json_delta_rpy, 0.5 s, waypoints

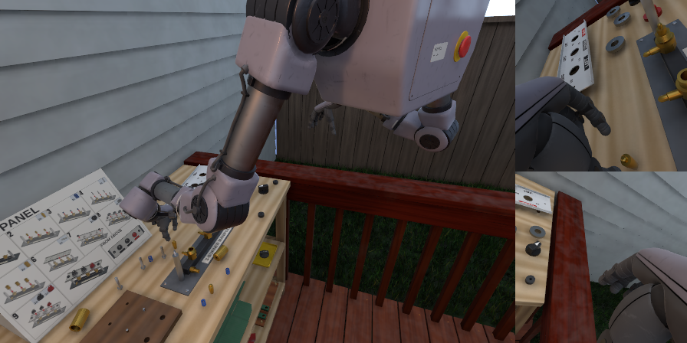R 399 -330 286, 0 0 -100, 100 0 0, 96, tips 15 -12 123, 26 105 124, 5 106 125, -16 106 122, -40 102 103. L 482 342 74, -1 0 -100, -77 64 0, 21, tips 15 -21 124, 23 -71 126, 5 -43 74, -11 -40 66, -27 -38 60. Base. Camera -257 527 686, 69 -53 -49, -63 -77 -4

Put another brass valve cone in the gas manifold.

{"left": {"position": {"x": -0.3, "y": -1.0, "z": -35.4}, "rotation": {"roll": 0.1, "pitch": 0.0, "yaw": 0.0}, "grip": 0.09, "thumb": {"thumb_x": 0.1, "thumb_y": -7.9, "thumb_z": 0.0}, "index": {"index_x": -1.5, "index_y": 11.2, "index_z": 0.1}, "middle": {"middle_x": 0.0, "middle_y": 0.0, "middle_z": 0.1}, "ring": {"ring_x": 0.0, "ring_y": 0.0, "ring_z": 0.1}, "little": {"little_x": -0.3, "little_y": -0.1, "little_z": -0.6}}, "base": {"forward": 0.1, "left": 0.1, "turn_left": 0.0}}
